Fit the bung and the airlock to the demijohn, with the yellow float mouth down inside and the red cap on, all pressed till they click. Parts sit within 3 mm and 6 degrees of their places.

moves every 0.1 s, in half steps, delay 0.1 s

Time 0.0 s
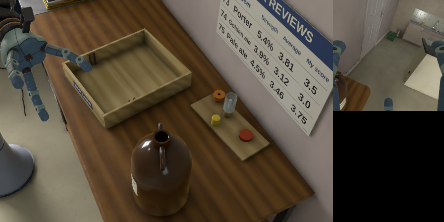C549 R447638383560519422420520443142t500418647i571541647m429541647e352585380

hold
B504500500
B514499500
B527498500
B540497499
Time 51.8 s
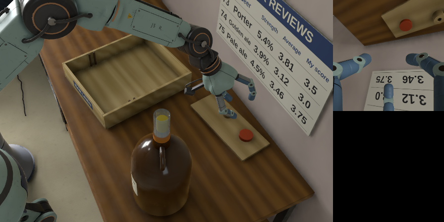C549 R555706434556583494536482591064t500460647i535520647m465520646e445613413

R553594536508510496500
R547594532510510496500
R543598530510512498500
R537598523508512498500
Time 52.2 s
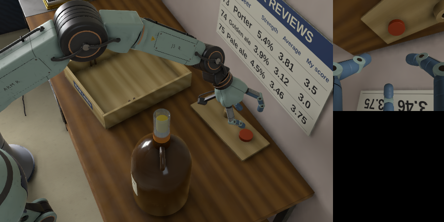C549 R566727442557582495543476587064t500460647i535520647m465520646e456632419

R529590519506510496500
R516572511506506496500
R506550502504504498500
R502524498
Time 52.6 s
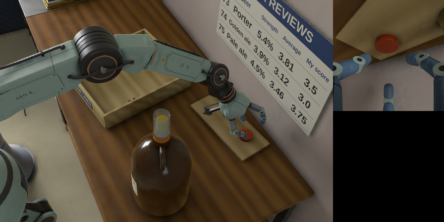C549 R571745445557582495549471582064t500460647i535520647m465520646e463653422

hold
hold
R508510496
R514522493
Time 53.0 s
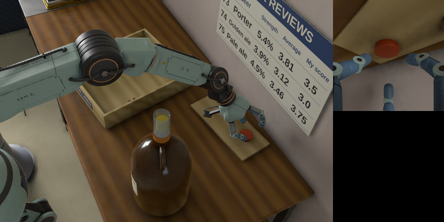C549 R572747445557582495549471582064t500460647i535520647m465520646e464655422

R512528494
R504522498
R498514500
R500504500
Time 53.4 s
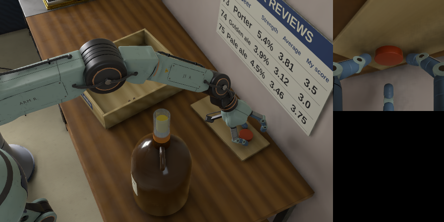C549 R573751444557582494549471582064t500460647i535520647m465520646e465660421

hold
Rt500499500
Rt500501500i495497500
Rt500509500
Ri495497500
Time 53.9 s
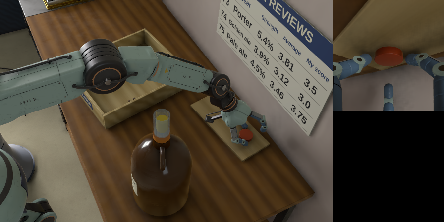C549 R573752444557582494549471582061t500462647i532519647m465520646e465660421

Rt500507500i496497500
Rt500503500i496498500
Rt500504499i495496499
Rt500505499i494495499
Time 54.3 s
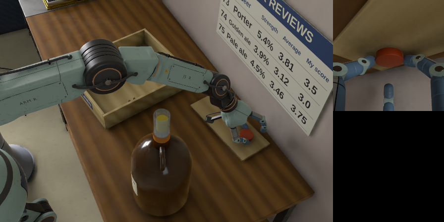C549 R573752444557582495549471582056t500467647i530518647m465520646e465661421

Ri495494499
Ri495493498
Ri494492498
Ri495491497
hold
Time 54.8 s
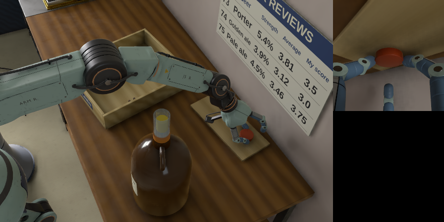C549 R573752444557582495549471582055t500468647i529517647m465520646e465661421

hold
R498478500
R496454498500498500500
R488426492
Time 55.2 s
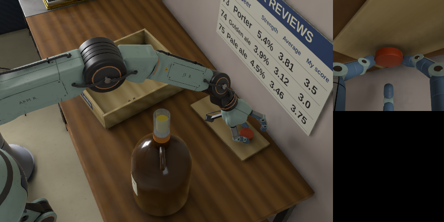C549 R573748444557582495549471582055t500467647i529516647m465520646e464659421

R479412483500498500500
R469404477500496502500
R463404473500496502500
R459404470
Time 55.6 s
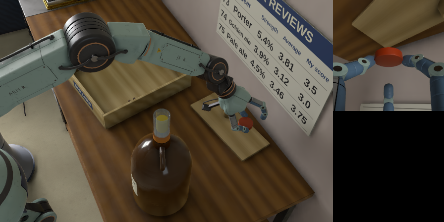C549 R568729440557582496547471584055t500467647i529516647m465520646e460640419

R455408466500498500500
R453408464
R451412464500498502500
R449412464
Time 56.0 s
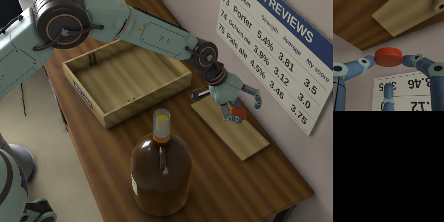C549 R557707432558581498545471584055t500467647i529516647m465520646e447615412

R447412462
R445414460498498502500
R443418458
R442420456
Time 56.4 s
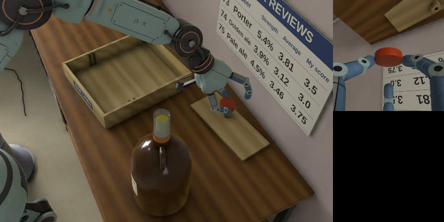C549 R546690424558582498544471585055t500467647i529516647m465520646e436603408

R441420458
R440422456
R438426454
R436428452500502500500
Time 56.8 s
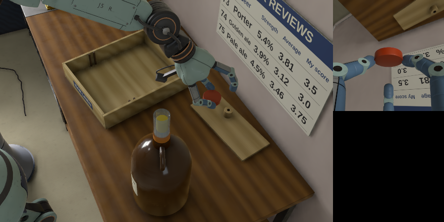C549 R533673415558582498544471585055t500467647i529516647m465520646e420591402

R432432449
R430442447500504502500
R426452447500504502500
R428472447500506502500
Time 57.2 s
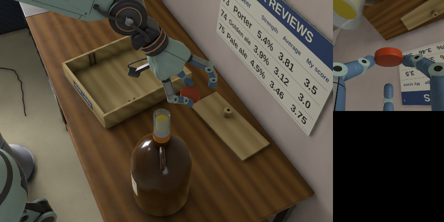C549 R518659403558582497545471584055t500467647i529516647m465520646e401583397

R432492449500506502500
R449510462500504500500
R467518475500504500500
R486514488
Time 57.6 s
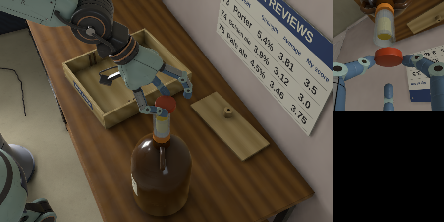C549 R505658394558581495548470583055t500467647i529516647m465520646e386580396

R496506496
hold
hold
R502512502
R502526502498500502500
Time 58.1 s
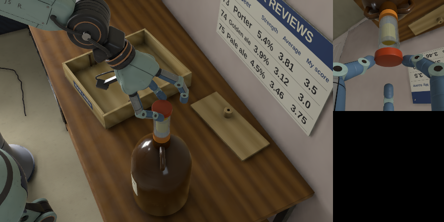C549 R503660393557582495549471582055t500467647i529516647m465520646e385580396

R502528500
R500524500
R498514500
hold
